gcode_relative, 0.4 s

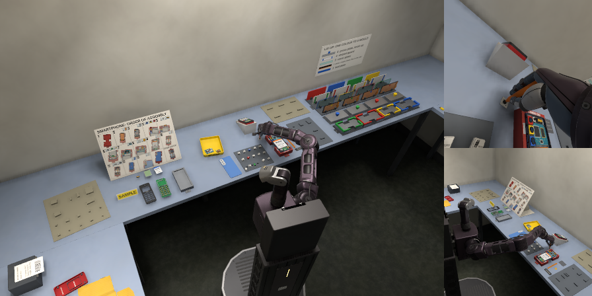R 669 -175 862, 13 -8 -99, 97 -17 14, 0, tips 14 35 104, 22 48 107, 5 45 105, -9 36 47, -18 35 43. Base. Camera -699 486 2276, 67 -20 -72, -28 -96 1

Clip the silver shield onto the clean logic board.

G91 G1 X-3.6 Y-7.4 Z20.1 A-0.3 B-0.3 C1.5 S0.0
M100 (thumb) -0.2 -2.3 1.5
M100 (index) 0.8 0.9 1.0
M100 (middle) 0.2 2.1 1.6
